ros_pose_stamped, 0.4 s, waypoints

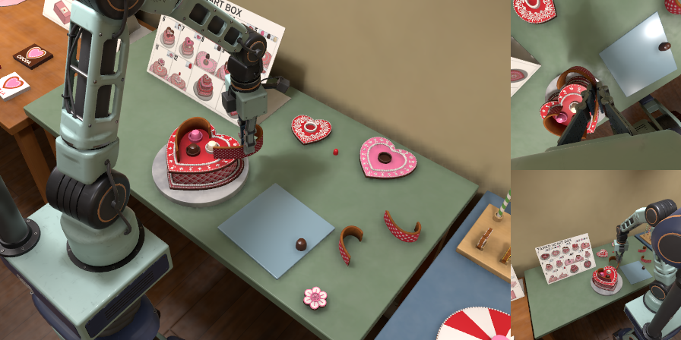R 431 -16 149, 0 0 -100, -42 -91 0, 6. Base. Camera -253 -627 1074, 51 44 -74, 65 -76 -1
pose: {position: {x: 0.4311, y: -0.0161, z: 0.1495}, orientation: {x: 0.976, y: -0.216, z: 0.001, w: 0.001}}
gripper: {position: 0.0062}
base: {forward: 0.0000, left: 0.0000, turn_left: 0.000}

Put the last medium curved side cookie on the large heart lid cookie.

pose: {position: {x: 0.3844, y: 0.0458, z: 0.1433}, orientation: {x: 0.976, y: -0.217, z: -0.003, w: -0.001}}
gripper: {position: 0.0073}
base: {forward: 0.0000, left: 0.0001, turn_left: 0.000}
